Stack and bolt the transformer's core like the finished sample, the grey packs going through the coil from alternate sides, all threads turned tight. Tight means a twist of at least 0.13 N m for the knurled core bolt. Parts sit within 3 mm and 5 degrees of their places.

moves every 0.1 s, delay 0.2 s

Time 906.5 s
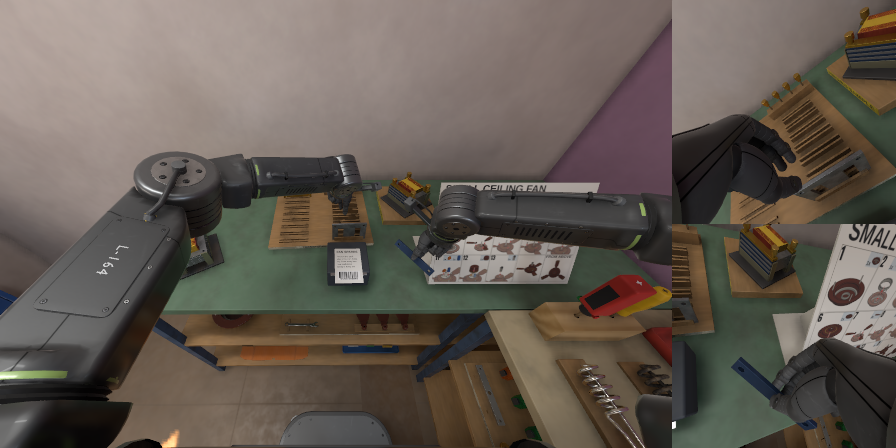C546 R548614334463592487566536566001t512533604i519547605m505546605r492536547l481535543e612545283 L505614377506600496513496401013t513474605i520448605m505448606r492466555l482468550e447550312 E500546

hold
hold
hold
hold
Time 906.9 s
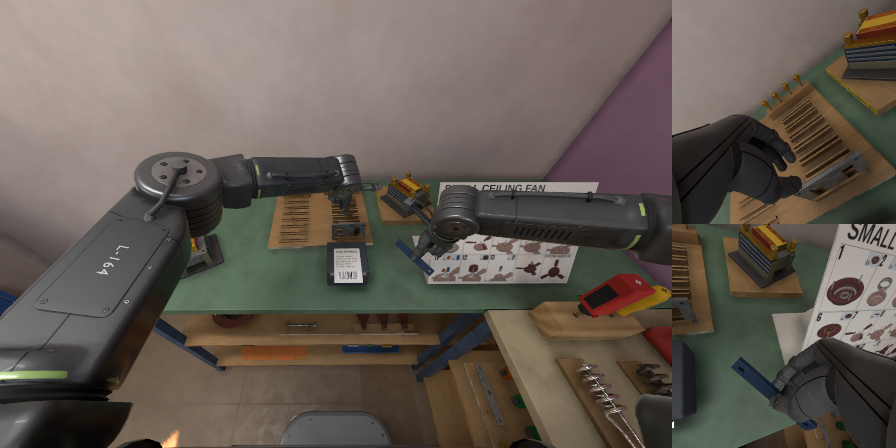C546 R548614335463592487566536566001t512533604i519547605m505546605r492536547l481535543e611545283 L505614377505600496513496401013t513474605i520448605m505448606r492466555l482468550e446550312 E500546

hold
L503507500501501501500
L505516501501502502500
L509527502502504503500
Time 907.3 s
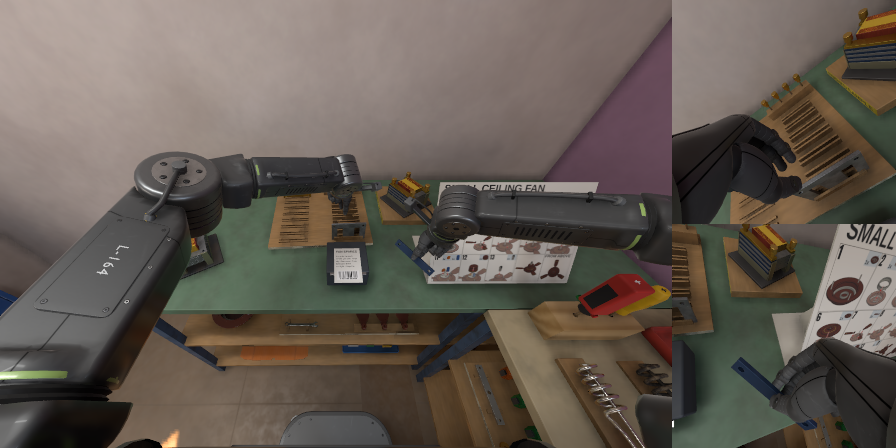C546 R548614335463592487566536566001t512533604i519547605m505546605r492536547l481535543e611545283 L505614377505600496513496401013t513474605i520448605m505448606r492466555l482468550e446550313 E500546

L511534502503505503500
L512537502504505503500
L510536502503505503500
L507530501
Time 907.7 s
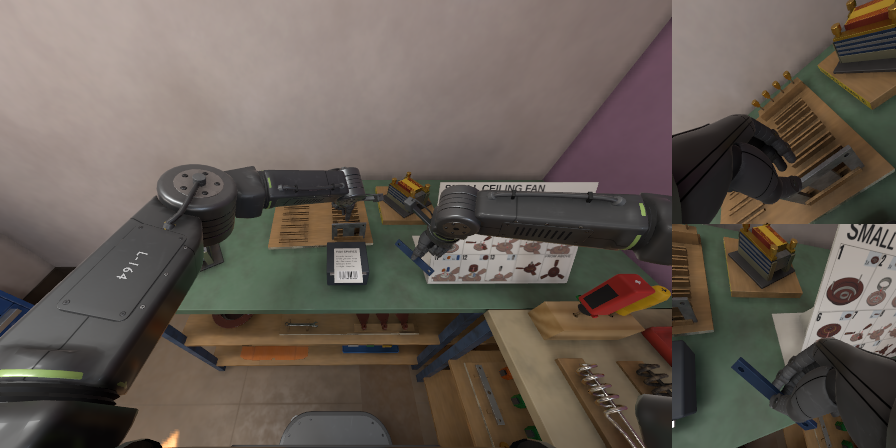C546 R548614335463592487566536566001t512533604i519547605m505546605r492536547l481535543e611545283 L507621378503600498510498401013t513474605i520448605m505448606r492466555l482468550e450555313 E500546

L504524500
L502518499e505509499
L501514499501500500500
L501509499
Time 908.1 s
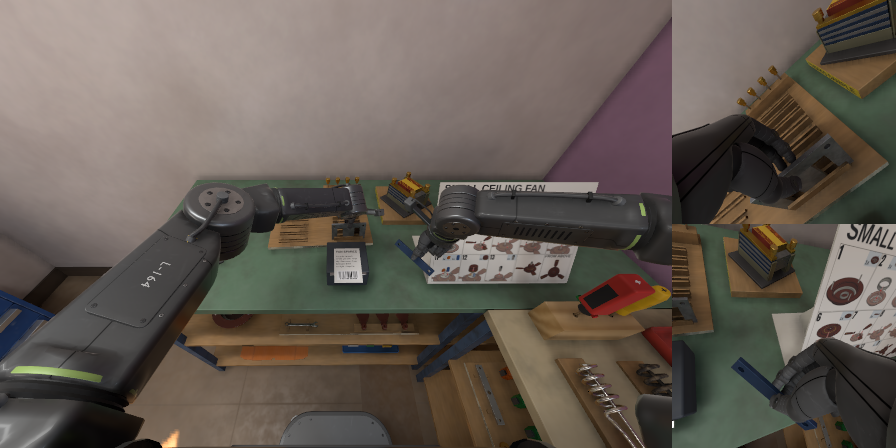C546 R548614335463592487566536566001t512533604i519547605m505546605r492536547l481535543e611545283 L509632379500600500505500400013t513474605i520448605m505448606r492466555l482468550e454562312 E500546

hold
hold
hold
hold
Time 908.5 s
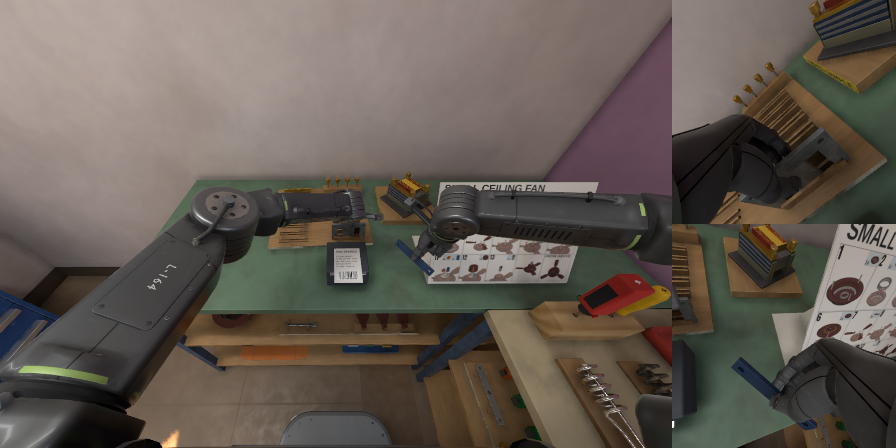C546 R548614335463592487566536566001t512533604i519547605m505546605r492536547l481535543e611545283 L510636379500600501506501400013t513474605i520448605m505448606r492466555l482468550e456564311 E500546

hold
L502500499
L503501500
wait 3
Lt500498500i500502500m500502500
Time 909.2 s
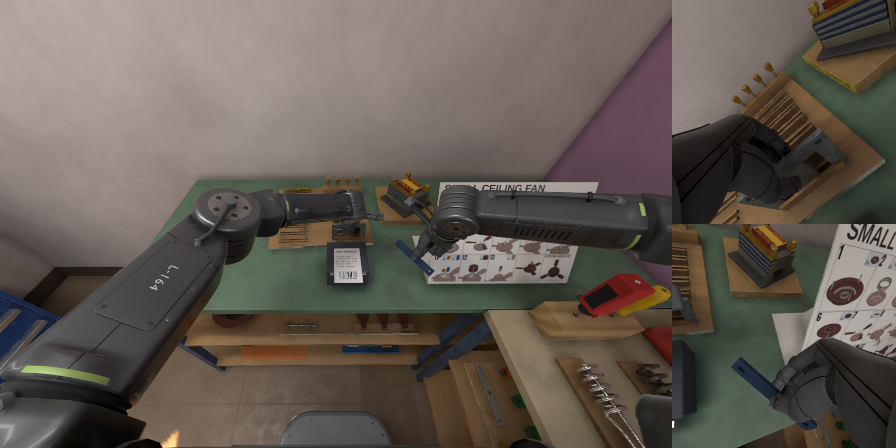C546 R548614335463592487566536566001t512533604i519547605m505546605r492536547l481535543e611545283 L510636379500600501505501400013t513474605i520448605m505448606r492466555l482468550e456564311 E500546

Lt500495500i500505500m500506500
Lt500495500
Lt500495500i500505500m500506500
Lt500495500i500505500m500506500
Lt500500499i500505500m500501499
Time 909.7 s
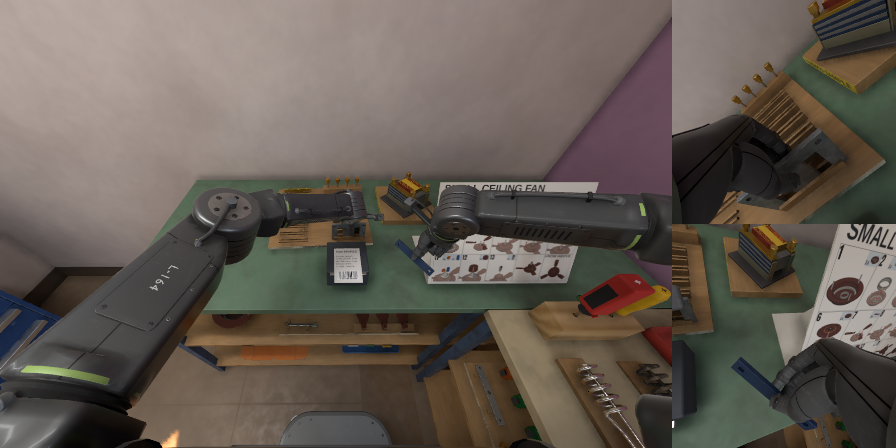C546 R548614335463592487566536566001t512533604i519547605m505546605r492536547l481535543e611545283 L510636379500600501505501400006t513470605i520451605m505452606r492466555l482468550e456564311 E500546

L501500499t500495498i500502499m500502498
Lt501488496i499504498m500505497r500500498l501499498
Lt502481493i498506497m500508496
Lt502480492i498508496m499509495r500500497l501500498
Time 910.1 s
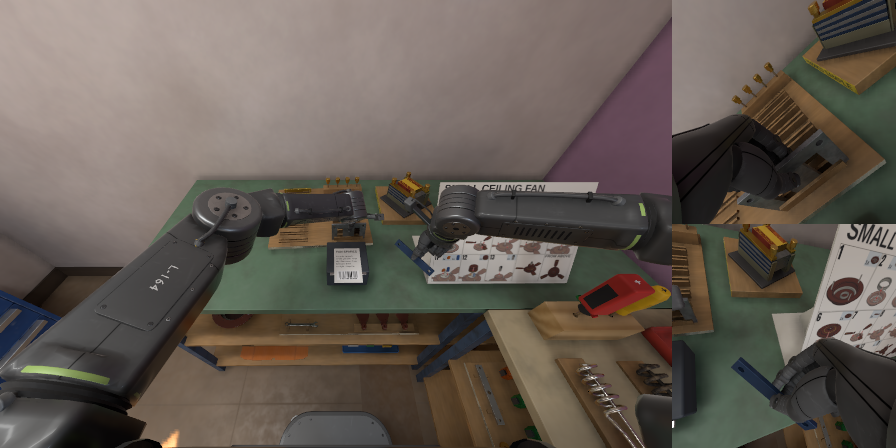C546 R548614335463592487566536566001t512533604i519547605m505546605r492536547l481535543e611545283 L510636379500600501506501400003t513470605i520455606m505454606r492466555l482468550e456564311 E500546

L501499499l500500498
L501495499r500500498l500500498
L501489499t502482493r500500498l500500498
L501481499r500500498l500500498
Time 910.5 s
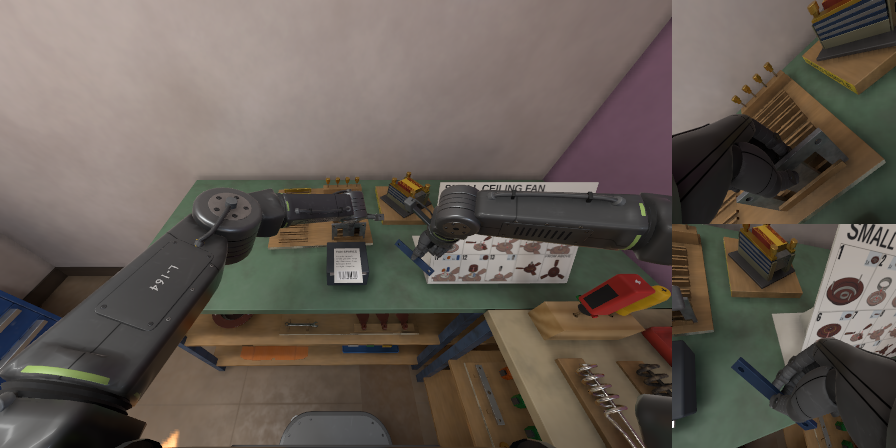C546 R548614335463592487566536566001t512533604i519547605m505546605r492536547l481535543e611545283 L510636379500600501505501400000t513468604i520454605m504454605r492466552l482467547e456564311 E500546

L501474498
L501465498r500500498l500499498
L502459499
L501458499e491474502
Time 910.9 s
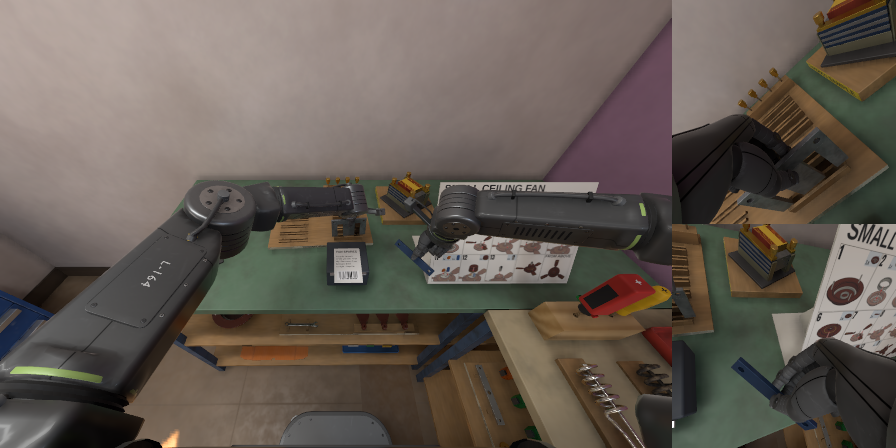C546 R548614334463592487566536566001t512533604i519547605m505546605r492536547l481535543e611545283 L510631379500600501506501400000t513468604i520454605m504455605r492466550l482467545e455561312 E500546

L502461499r500499498l500499499
L501469498
L501477499
L501486499
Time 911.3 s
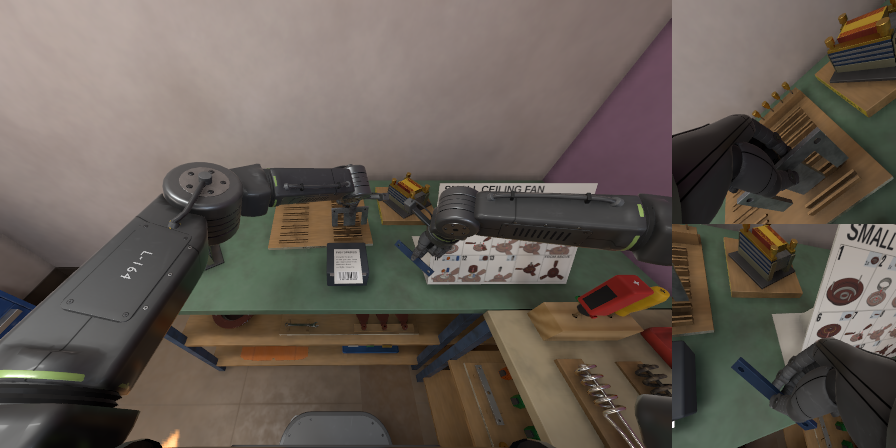C546 R548615335463592487566536566001t512533604i519547605m505546605r492536547l481535543e611546283 L510619379500600501505501400000t513467604i520454605m504455605r492466549l482466544e452554312 E500546

L501492499i497509497m501509496r499499499l500500499
hold
hold
hold
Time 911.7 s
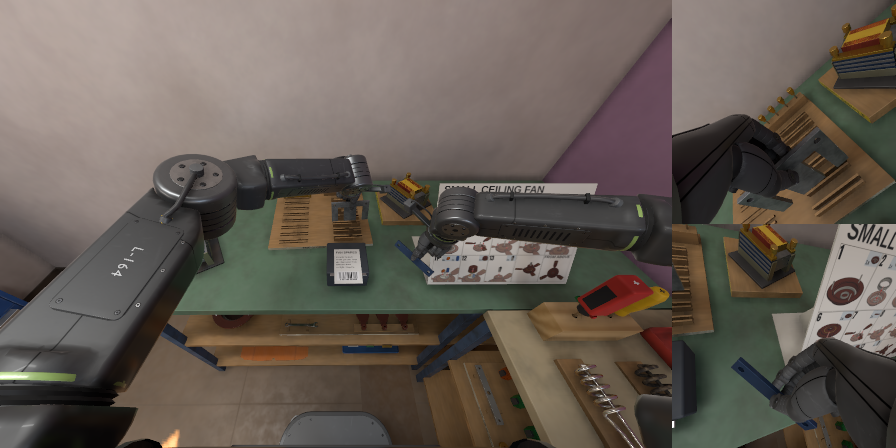C546 R548615334463592487566536566001t512533604i519547605m505546605r492536547l481535543e611546283 L510613379500600501505501400000t513467604i520454605m506454605r492465547l482465543e452551312 E500546

hold
B502504502
B507513508
B513524514
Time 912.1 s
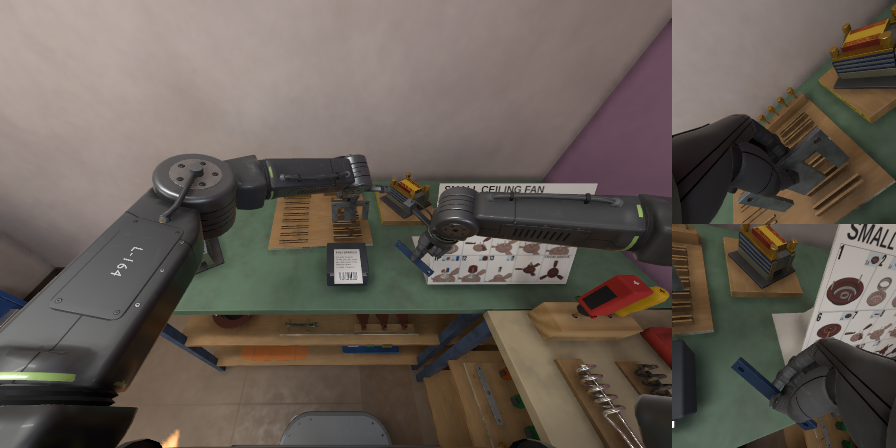C546 R548615335463592487566536566001t512533604i519547605m505546605r492536547l481535543e611546283 L510613379500600501505501400000t513467604i519454605m507454606r491465547l482465543e451551312 E500546

B519535521
B524544526
B528551530
B530557533
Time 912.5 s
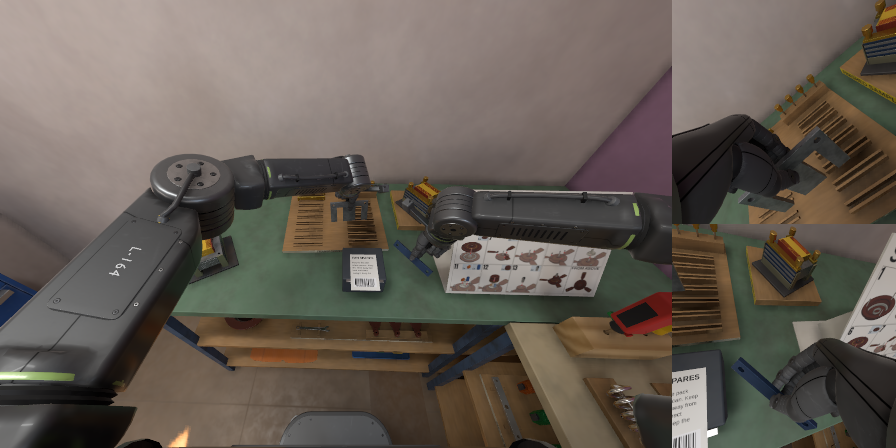C546 R546615335462592487566536566001t512533604i519547605m505546605r492536547l481535543e610546282 L508613379499600501506501400000t513467604i519454605m507455606r491465547l482465543e451551312 E500546

B531560535
B531560535
B530558534
B528554532
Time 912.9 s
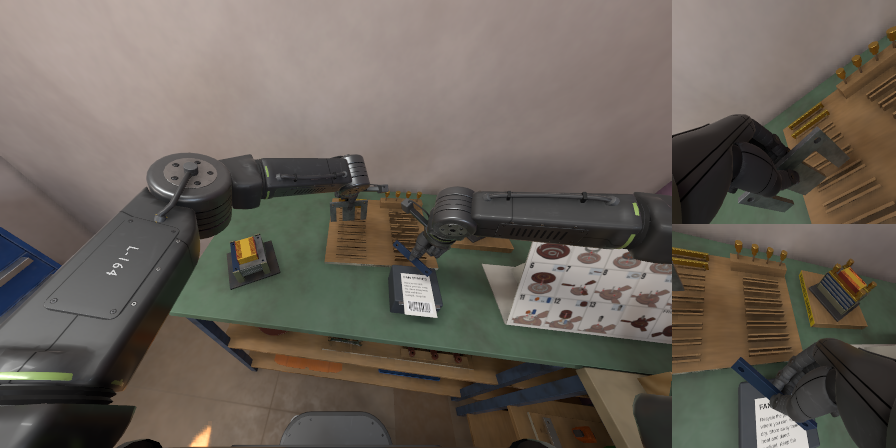C546 R546615334462592487566536566001t512533604i519547605m505546605r492536547l481535543e608545284 L508613378500600501505501400000t513467604i519454605m507455606r491465547l482465543e448550312 E500546

B525548528
B522539523
B517530518
Rt501513495i499494498 B511519512
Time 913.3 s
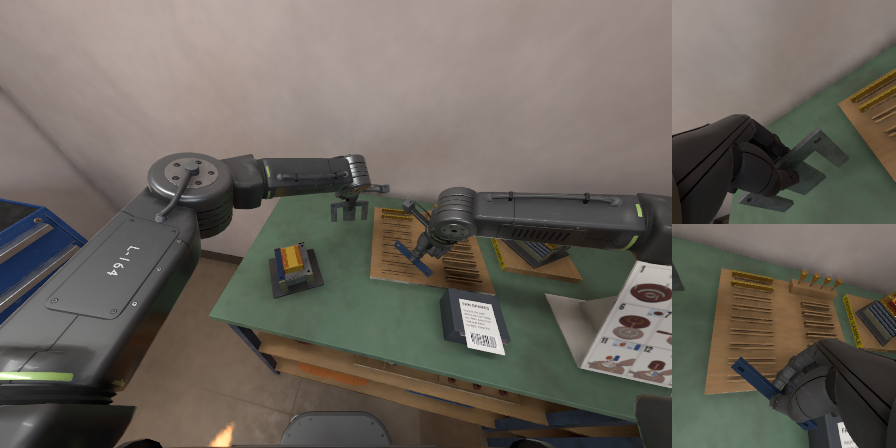C546 R547615334463592487566536566001t512533604i519547605m505546605r492536547l481535543e612545280 L509613378500600501505501400000t513467604i519454605m507455606r491465547l482465543e452550310 E500546

B504509505
Lm498510495r500499500
hold
hold
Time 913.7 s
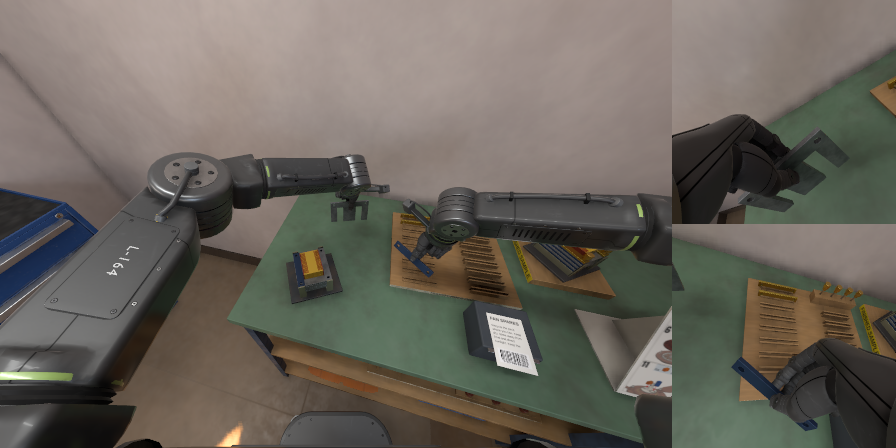C546 R547615333463592487566536566001t512533604i519547605m505546605r492536547l481535543e610545282 L509613378500600501505501400000t513467604i519454605m507455606r491465547l482465543e450550311 E500546

hold
hold
hold
hold
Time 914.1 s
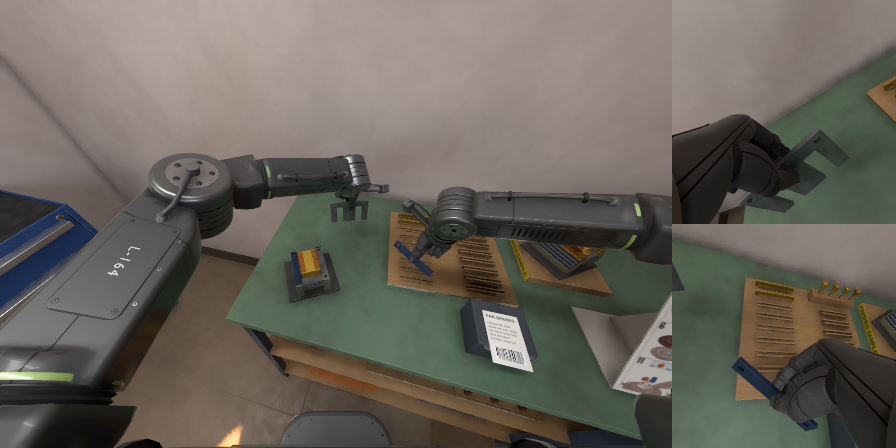C546 R547615334462592487566536566001t512533604i519547605m505546605r492536547l481535543e608545284 L509613378500600501505501400000t513468605i519454605m507455606r491464547l482465542e448551312 E500546

Li499508497
hold
hold
hold
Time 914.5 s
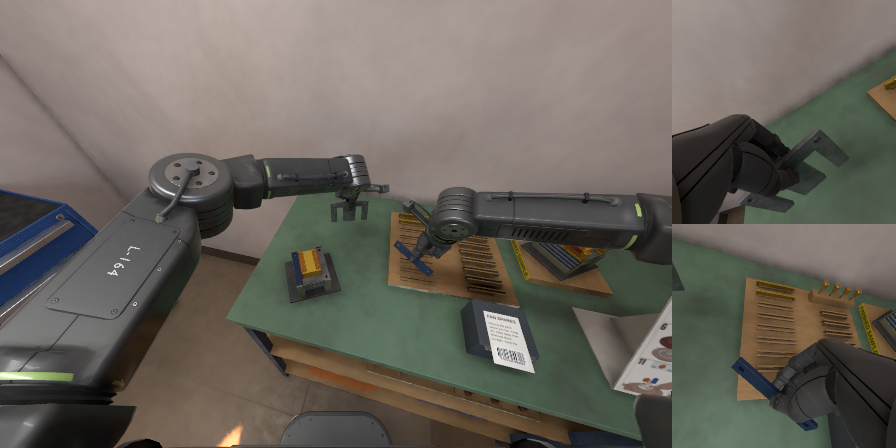C546 R547615334462592487566536566001t512533604i519547605m505546605r492536547l481535543e609545283 L509613378500600501505501400000t513468605i519454606m507455606r491464547l482465542e448550312 E500546

R493501501499502501500 L498497498499498499500
R488503502498503503500 L498495497497497497500
R480506504496506505500 L496494496495494495500
R473509507494507507500 L492493496493492493500
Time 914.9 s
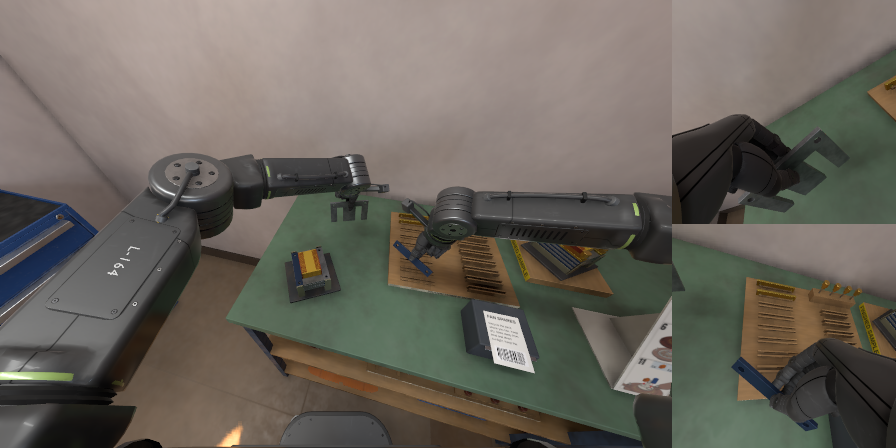C546 R546615334462591487566537565001t512533604i519547605m505546605r492536547l481535543e608545284 L509613378500600500506500400000t513468605i520454606m507455606r491464547l482465542e448550312 E500546

R465512510493510509500 L486493494491490491500
R459515512491512511500 L479492492490488489500
R454517513491513512500e468515528 L472492489489487488500
R452518514490514513500e466517527 L467493487489486487500
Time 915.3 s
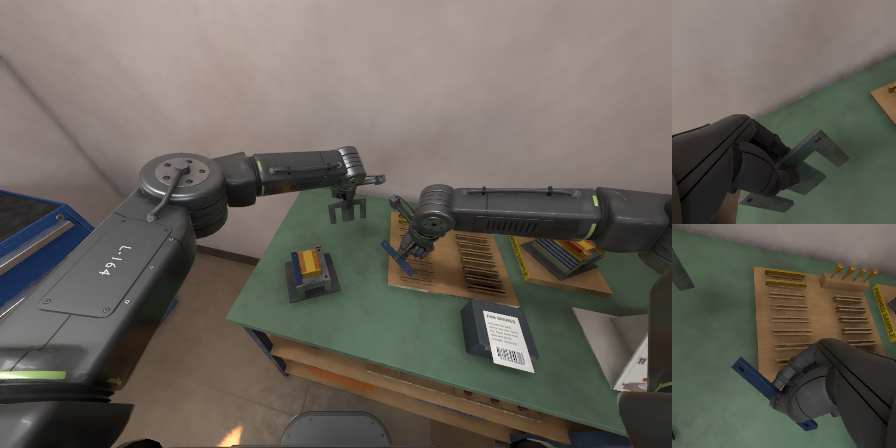C546 R537619337453587485568547556001t512533604i519547605m505546605r492536547l481535543e603547290 L506611377509599492515491402000t513468605i520454606m507455606r491464547l482465542e446550312 E500546

R450518514490514514500e465518525 L464495485489485486500
R451518513490515514500 L461496485489485486500
R453517513490514513500 L460497484489485486500
R456516512491513512500 L459497484489486486500e456504488
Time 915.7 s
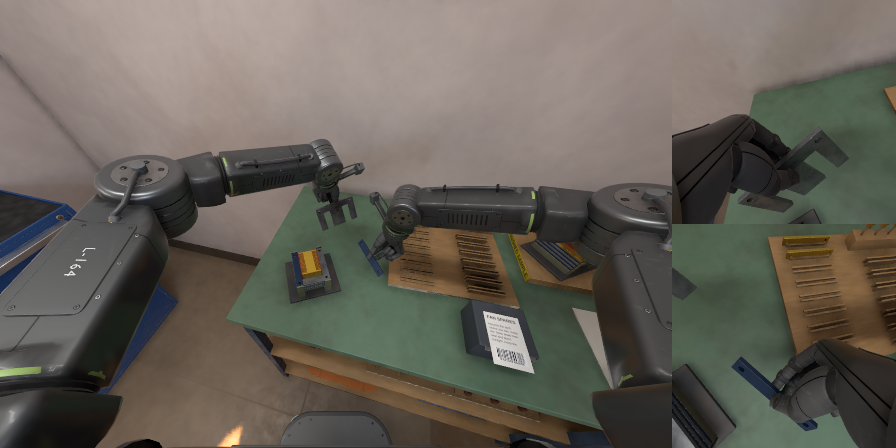C546 R520625342438577483568563538001t512533604i519547605m505546605r492536547l481535543e593553299 L497610373526595483529475408000t513468605i520454606m507455606r491464547l482465542e434550311 E500546

R462514510492511510500 L458499483489486486500e455506485
R468512508494510509500 L458500482489486485500e457507482
R477508505496508507500 L458502482489485486500e458509481
R484506503497505505500 L459503481489485486500e460509479
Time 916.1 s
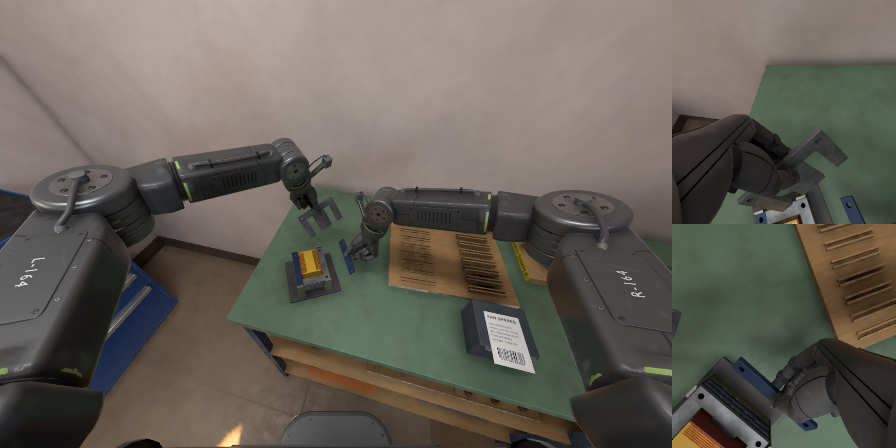C546 R506631347426566485563575521001t512533604i519547605m505546605r492536547l481535543e582560304 L484609367545587477538459417000t513467605i520454606m507455606r491464547l482465542e418552307 E500546

R491502501 L461503482489485486500t503482492m497511494
R496501500 L462504481489486485500
L463506480489486485500t503482493i499508497m499510495
L464507480489486485500i499508496m502506497
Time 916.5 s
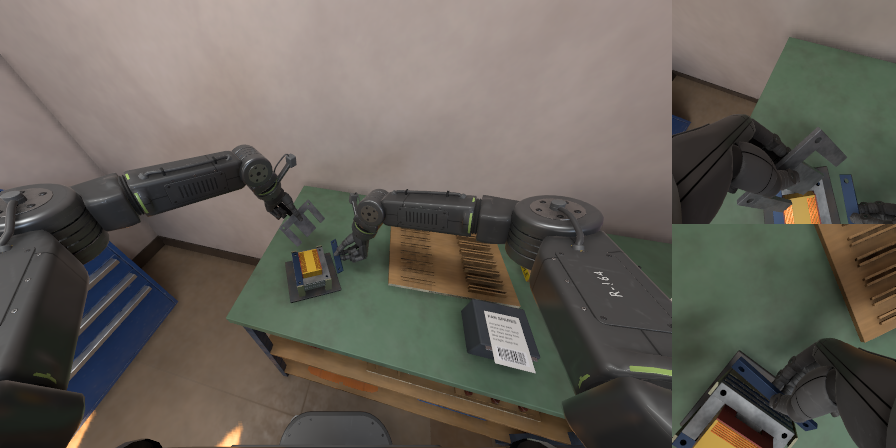C546 R500632348422561487560579514001t512533604i519547605m505546605r492536547l481535543e578564306 L471609362562575477543442431000t513467604i520454606m504455606r491464547l482465542e404554300 E500546

L465509480489486486500
L467510480489486486500t501482493m499508496
L470511480490486486500t501483493i498508497m498510495
L472513480490486485500
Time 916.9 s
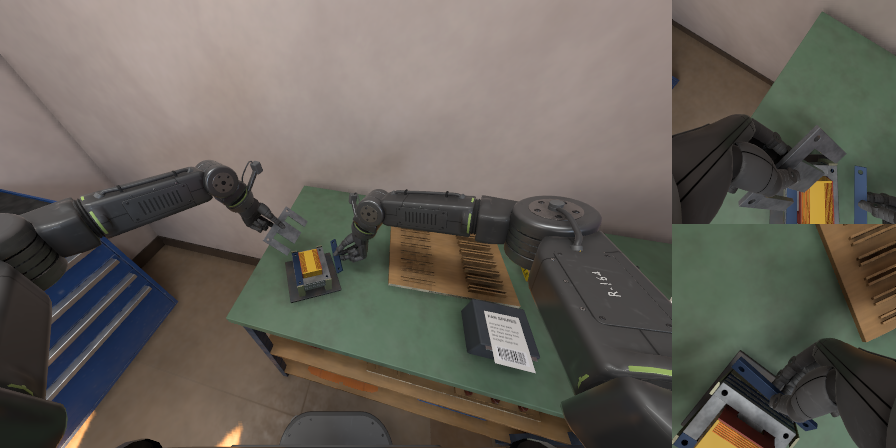C546 R500632349422561487559579514001t512533604i519547605m505546605r492536547l481535543e578564306 L459612356578559480542427447000t514467604i521453605m506454606r491464547l482465542e392558291 E500546

L475514479490486485500
L477516479489486485500m501508496
L481518479489486486500
L485520479489486486500
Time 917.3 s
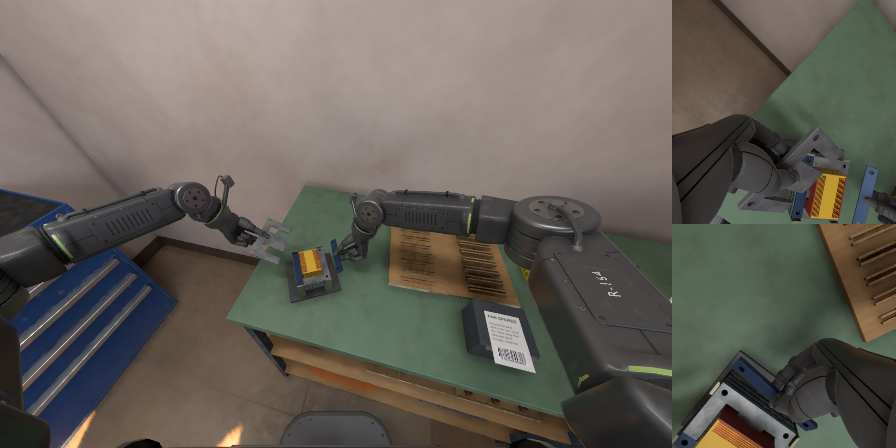C546 R500632349422561487559579514001t512533604i519547605m505546605r492536547l481535543e578564306 L450616350590543488536414463000t514467604i521453606m503455606r491464547l482465542e384562281 E500546

L489522479489486486500
L493523479489486485500t500484493m499509495
L497525480490487486500
L502525481490487487500e497509490
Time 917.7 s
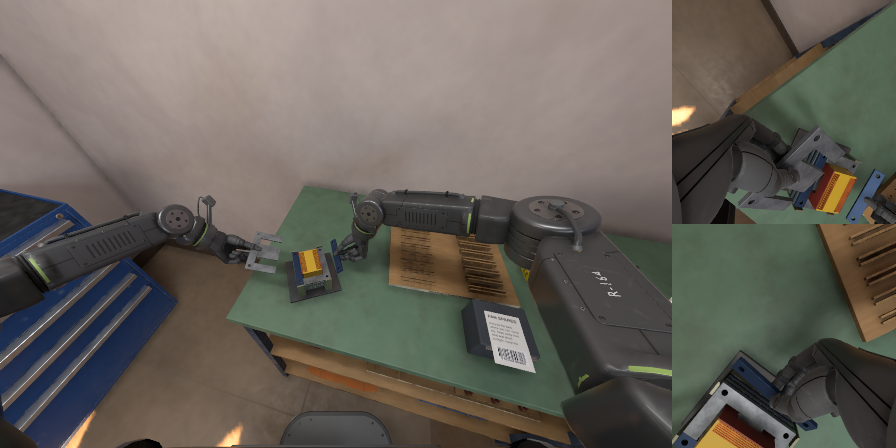C546 R500632349422561487559579514001t512533604i519547605m505546605r492536547l481535543e578564306 L445622344596528497527406478000t514467604i521453605m505454606r491464547l482465542e379566273 E500546

L506523483492489489500
L508520485493491491500m501508496
L507516489495493493500
Ri499492497m500494497 L506512492496495495500
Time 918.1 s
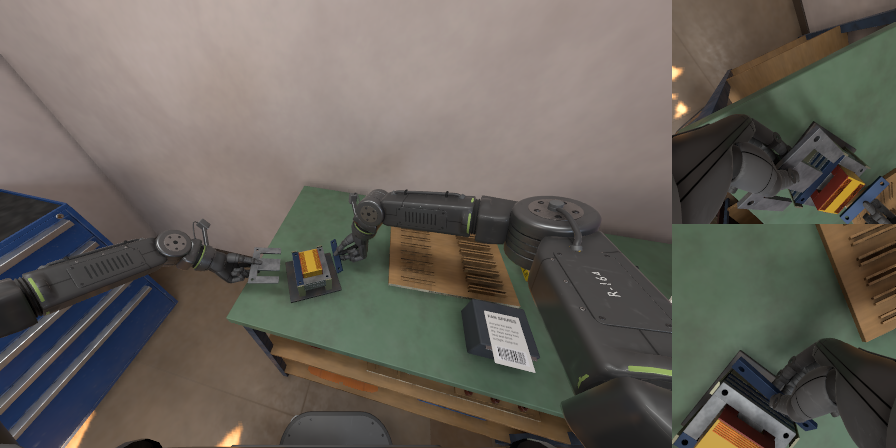C546 R500632349422561487559579514001t512533604i519547605m505546605r492536547l481535543e578564306 L445630339599513510514401492000t513467604i521453605m504455605r491464547l482465542e378570268 E500546

L504506495
hold
hold
hold
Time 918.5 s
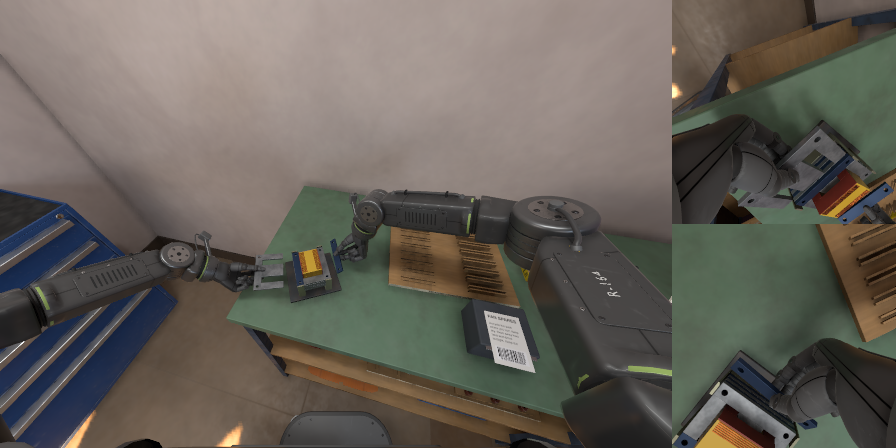C546 R500633349422561487559579514001t512533604i519547605m505547605r492536547l481535543e578564306 L447635336598507516507400498000t513467604i521453605m505454606r491464547l482465542e378572267 E500546

hold
hold
R502499499
R503499499 L501498498
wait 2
L501498499i497509496m499510495
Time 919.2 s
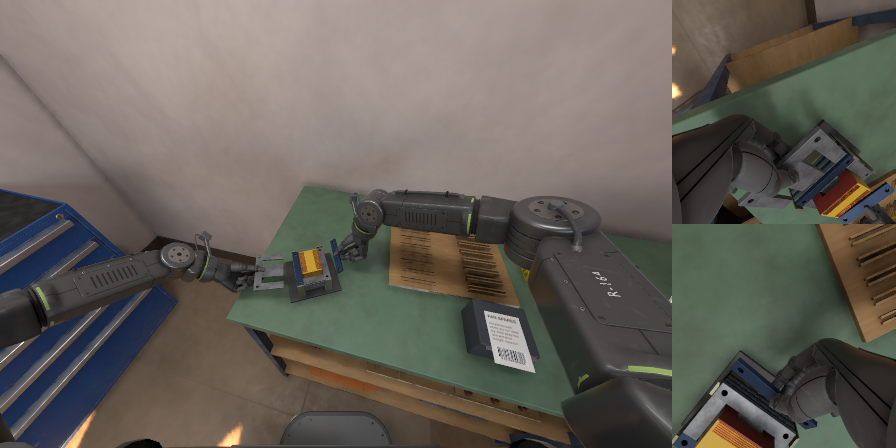C546 R500633349422561487560579514001t512533604i519547605m505547605r492536547l481535543e578564306 L447635336598507516507400499000t513467604i521453605m505454606r491464547l482465542e378572267 E500546

hold
hold
R500499498500501499500 L503499499500500499500
R498499498500501498500 L505500499501500498500i499510496m500509496
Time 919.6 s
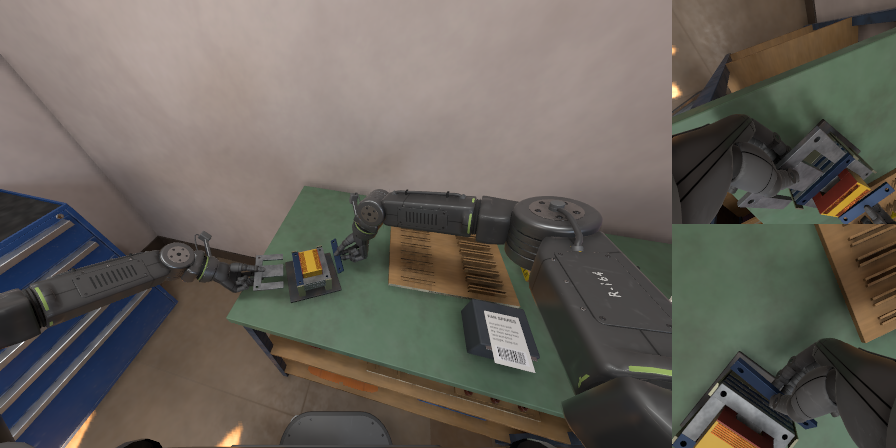C546 R501633349422561487559579514001t512533604i519547605m505547605r492536547l481535543e578564306 L447635336598507516507400498000t513467604i520453605m505454605r491464547l482465542e378572267 E500546

R495499497500501496500 L507501500501500497500
R494499497500501495500 L507501500502500496500
R493500496500501494500 L507501501502500496500i498508497
R494500496500501494500 L507502500502500496500
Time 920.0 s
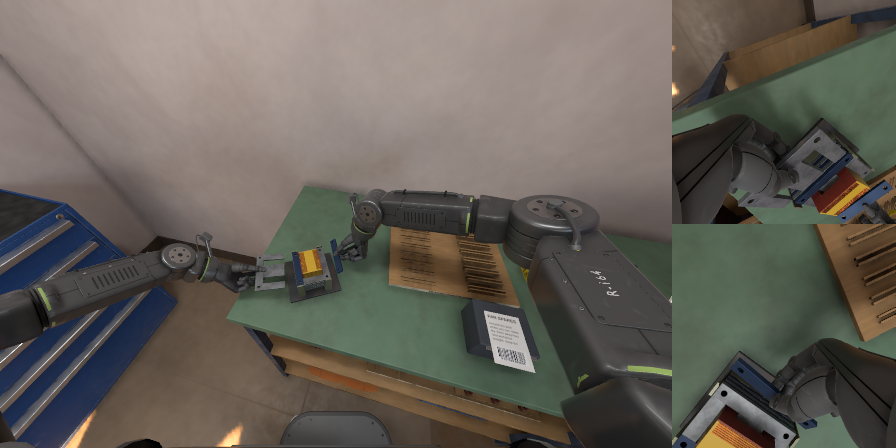C546 R500633349423563488561578514001t512533604i519547605m505547605r492536547l481535543e577564307 L448635336599505516505400498000t513467604i521454605m505454606r491464547l482465542e378573267 E500546

R493500496500501494500 L508501501502500496500
R494500497500501494500 L508501500501500496500
R494500497 L508501500501500497500
R495500497500500497500 L507500500501500498500
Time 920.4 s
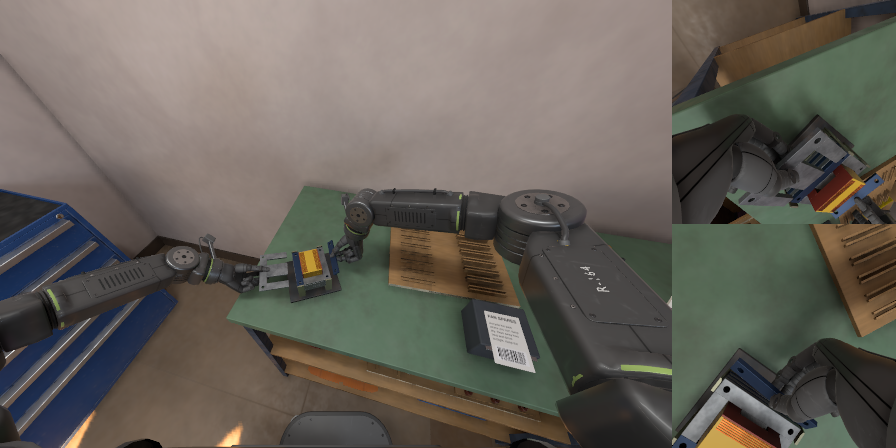C546 R498633348427567489566574513001t512533604i519546605m505547605r492536547l481535543e573562308 L450636336599501516501400496000t513467604i521454605m505454606r491464547l482465542e379575268 E500546

R495500496 L507500501
R495499496 L506499501
R496499496 L505499501
R497499496 L505499501
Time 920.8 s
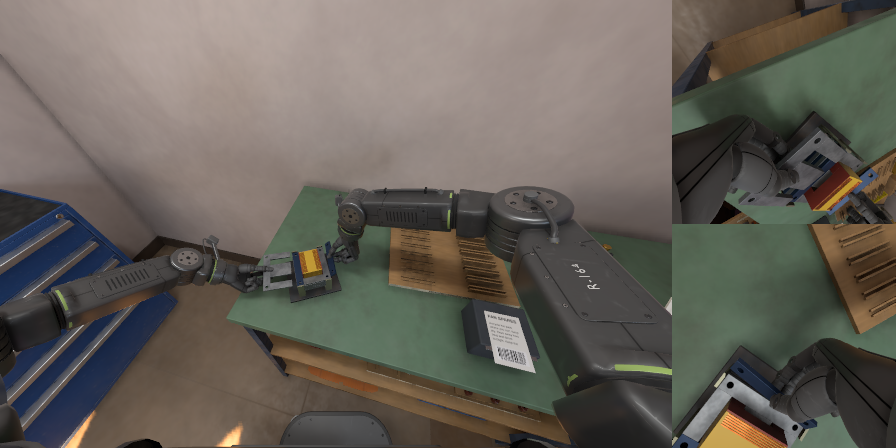C546 R495633347430571489570570512001t512533604i519546605m505547605r492536547l481535543e569562309 L452636337599497516498400495000t513467604i521454605m505454606r491464547l482465542e380577268 E500546

R498499496 L505499501500499500500
R497500497500499500500 L506499500
R496500497 L506499499500498500500
R496500498500498500500 L507499498500497500500
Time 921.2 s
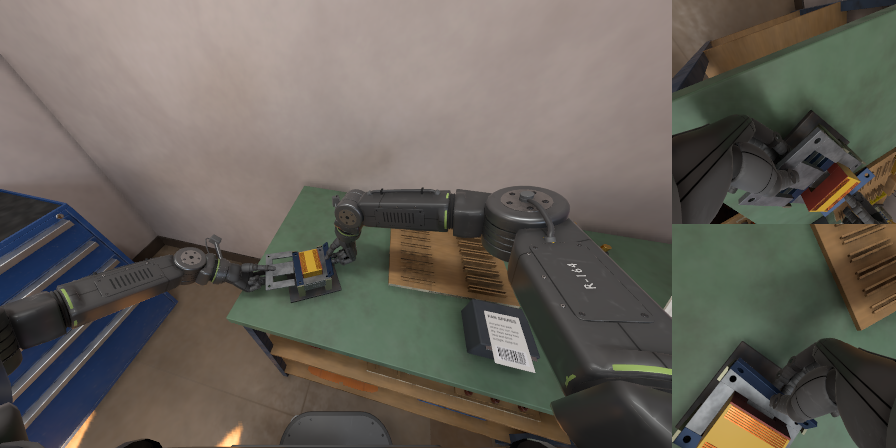C546 R494633346431571489570570512001t512533604i519546605m505547605r492536547l481535543e568562309 L454637338599497516498400495000t513467604i521454605m505454606r491464547l482465542e380577269 E500546

R495500498500497500500 L506500498500497500500
R496500498500496500500 L507500497500496500500
R495500498500495500500 L507500497500496500500
R496500499500495500500 L507500497500496500500
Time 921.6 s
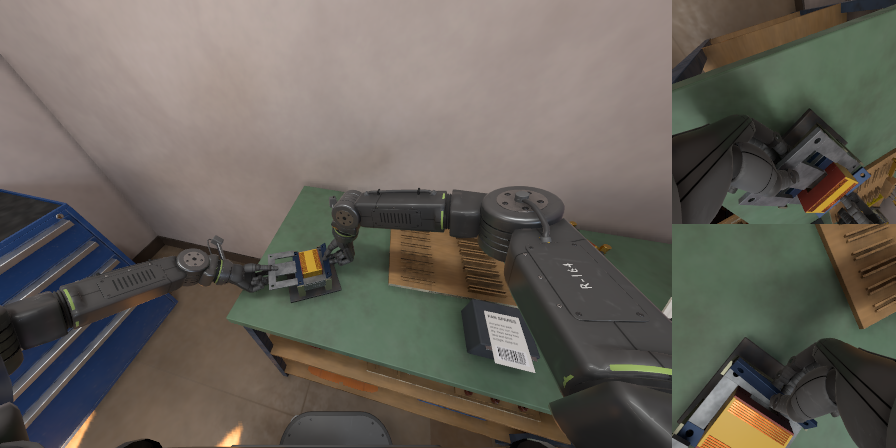C546 R492634346431571487570570514001t512533604i519546605m505547605r492536547l481535543e567562310 L456637338598497519498400495000t513467604i521454605m505454606r491464547l482465542e381577269 E500546

R496500499 L507499498500497500500
L507499499
L508499500i497509497m499510495
L508499500
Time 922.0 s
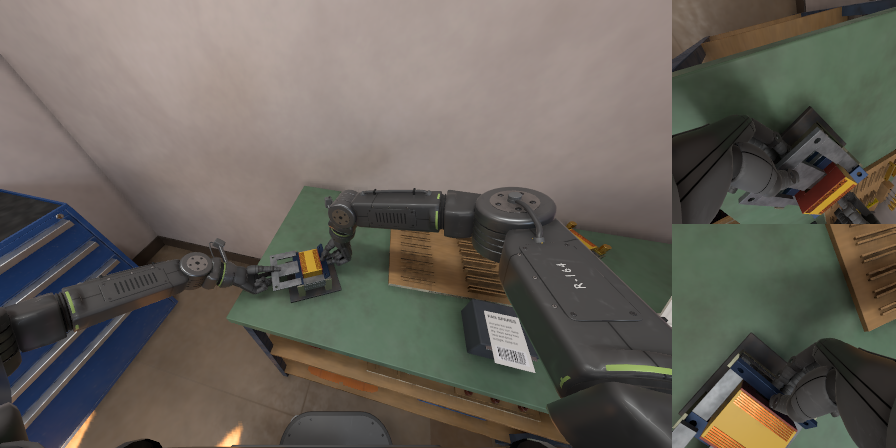C546 R490634346432571483569570517001t512533604i519546605m505547605r492536547l481535543e565563310 L458637337597497523498400495000t513467604i521454605m505454606r491464547l482465542e380577269 E500546

L508499501
L508499501
L508499501501499500500
L508499501
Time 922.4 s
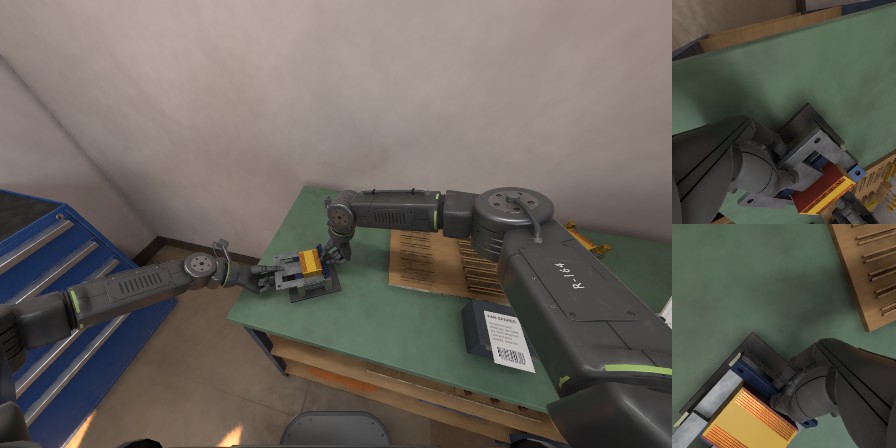C546 R490634346432571483569570518001t512533604i519547605m505547605r492536547l481535543e564563310 L460637338597497524498400495000t513467604i520454606m504454606r491464547l482465542e381578270 E500546

L508498500
Rt502512495 L508498500
L508498501
L508499501
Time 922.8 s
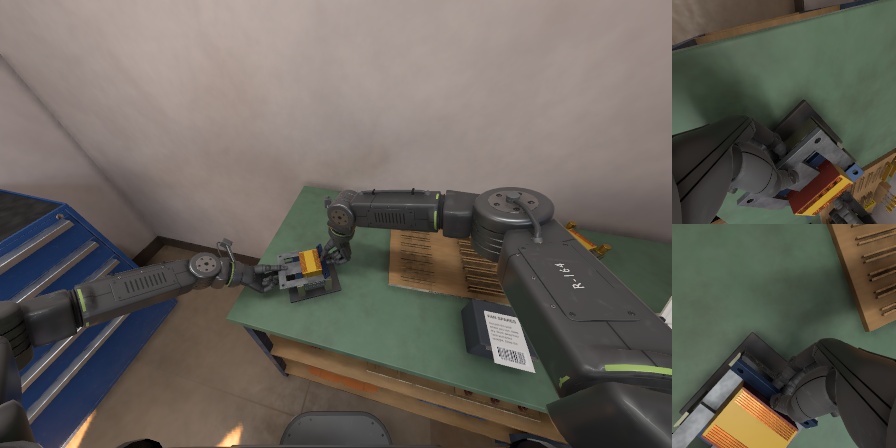C546 R490634346432571483569570518001t512533604i519547605m505547605r492536547l481535543e564563310 L462637339597497525498400495000t513467604i520454606m504454606r491464547l482465542e382578271 E500546

L506499501i498510496
hold
hold
hold
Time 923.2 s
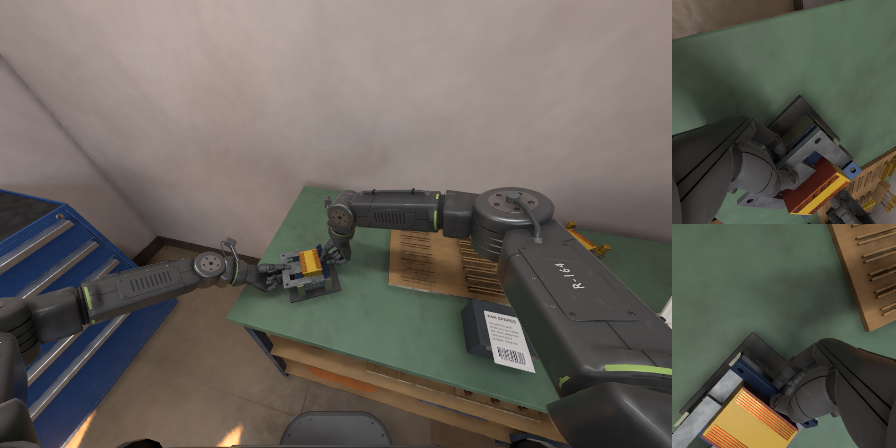C546 R490634346432571483569570518001t512533604i519547605m505547605r492536547l481535543e564563310 L465637339597497525498400494000t513467604i520454606m504454606r491464547l482465542e383579273 E500546

Rt502509497i499494498m500495498 Lt500488496i497507497m500507497
Rt501503499i500498499m500498499 L502499498498500503500t500496499i499502499m500502499
R502497499t500499500i500501500m500501500 L501498498497500507500t500501500i500499500m500499500
R502496499t500498500i500501500m500501500 L501497499496500509500t500501500i501499500
R503496499t500498500i500501500m500502500 L500497499496500510500t500502500i501498500m500498500
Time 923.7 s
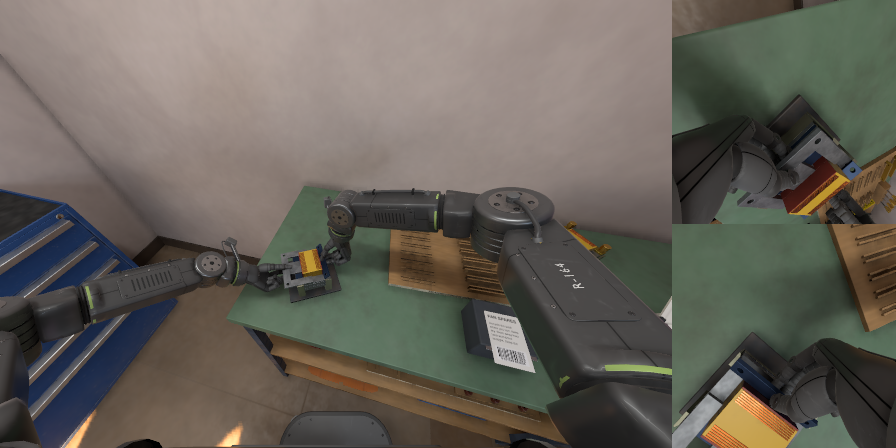C546 R490634346432571483569570518001t512533604i519547605m505547605r492536547l481535543e564563310 L465637339597497525499400495001t513468605i520454605m504454606r491464547l482465542e383578273 E500546

R503496499500499501500t500497500i500502500m500502500 L501497499496499510500t500502500i500498500m500498500e504478516
R503496499t500497500i500503500m500503500 L501497499496499511500t500505499i500495499m500495499r500501501l500500501
R504497500500499502500 L501497499496499511500t500504500i499496499m501496499
R504499500499500503500 L501498499495500511500r500502505l500501503
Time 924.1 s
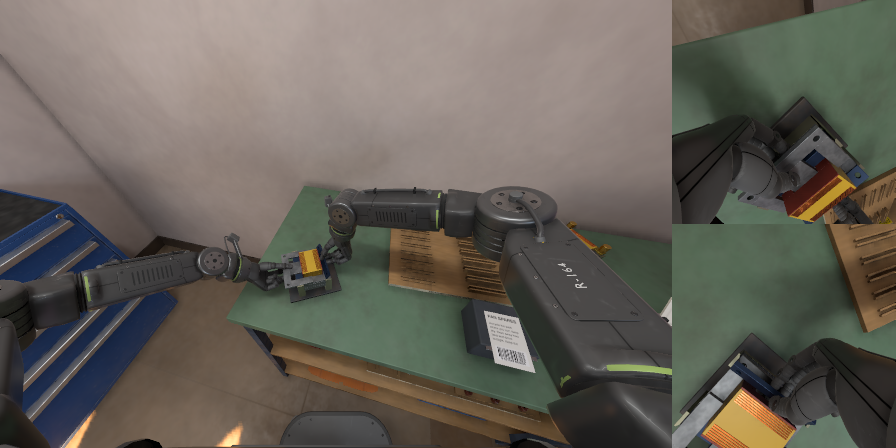C546 R490633346432571483569570518006t512531604i520549605m505550605r492536547l481535543e565563310 L465637339596509525509400500007t513470605i522450606m504451606r491464547l482465542e383572277 E500546

R505501500499500504500 L500498499495500510500i499500500r500501503l501502505
R505501500499500504500 L500498499496500510500m501500500r500501506
R505501500499499504500m500499499 L498498499497499507500l500500503
R505500500499499504500 L496498498r500500504l500500501
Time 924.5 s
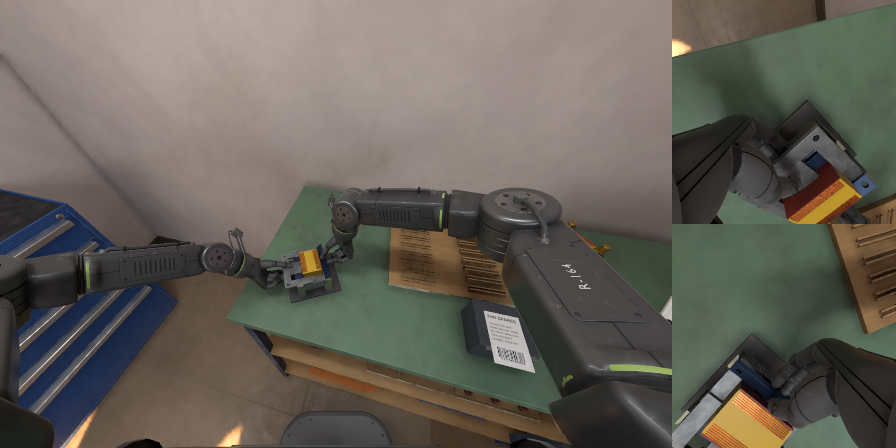C546 R491633346430569482567572518011t512529604i520552605m505552606r492536547l481535543e567563310 L465637339594522525521402505014t513474605i520447605m505447605r491466550l482466546e385565282 E500546

R505501501499499505500t500499501m500500499r500498502l501498502e506502498 L494499497499500502500l500500501
R505501501498500506500t500498501m500501501r500497503l500499502 L493499497r500500501
R505502500498500508500m500501501r500498506l500498505 L494499497l500500501
R505502500497500509500i500501500l500499503 L494499497
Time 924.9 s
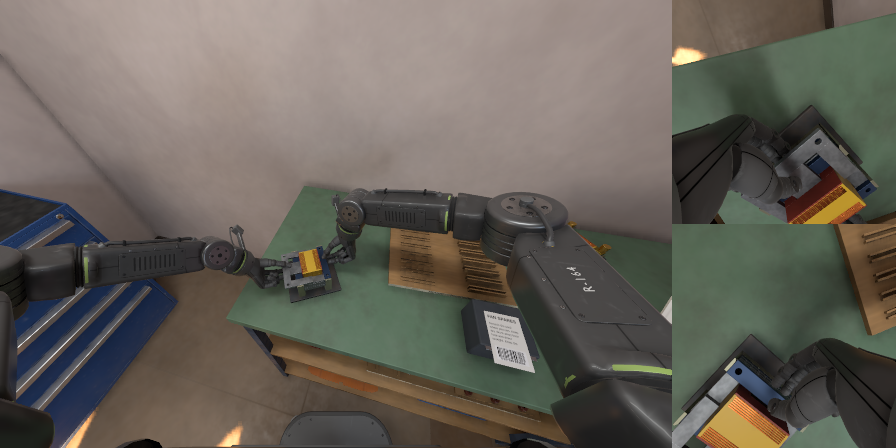C546 R493633346427565481563576517011t512528604i520552605m505552605r492536547l482535543e569564309 L463637339593529525527404508014t513474605i520448605m505447605r492466555l482467549e385563283 E500546

R505502500497500510500r500500503 L494499497l501500501
R505501500497500510500t500499500r500500502l501500501 L494499497
R504501499497500510500r500500502l500500502 L494499497
R504501500498500510500 L494499497
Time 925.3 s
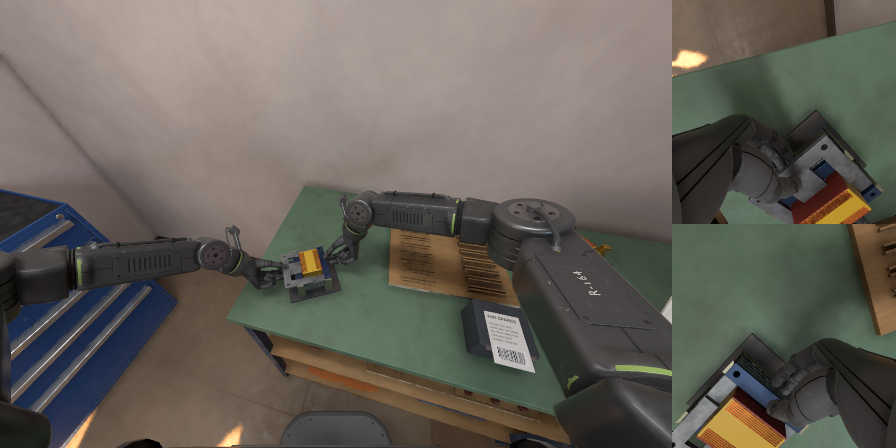C546 R494634347421557479555582515013t512527605i520552605m505553606r492534553l482533547e572567308 L461637338593529524528404508014t513474605i520448605m505447605r492466555l482467550e384563281 E500546

L495498497
R502500500r500500501l501500501 L496496498
L497494498
L498493498
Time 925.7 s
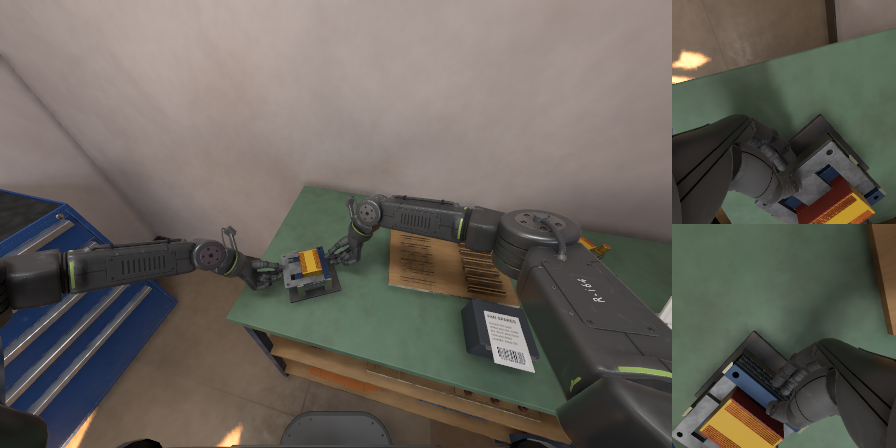C546 R494634347416548477547588513014t512526605i520553605m505553606r492534555l482533549e576571306 L459637338593529524528404508014t513474605i520448605m505447605r492466555l482467550e383563279 E500546

L500493498
L501493499
L503495500
L505497500
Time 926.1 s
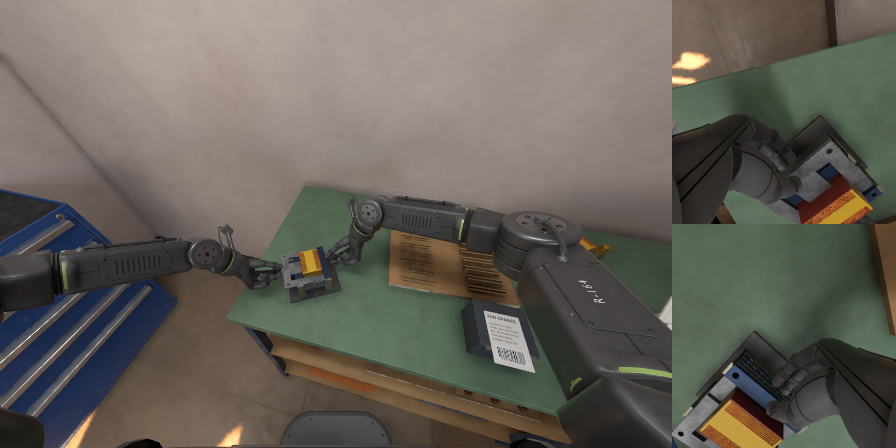C546 R495634347415547477545588513014t512526605i520553605m505553606r492534556l482533550e576571306 L458635337593529524528404508014t513474605i520448605m505447605r492466555l482467550e382562278 E500546

L507498500
L507499500
L507499501
L507499501
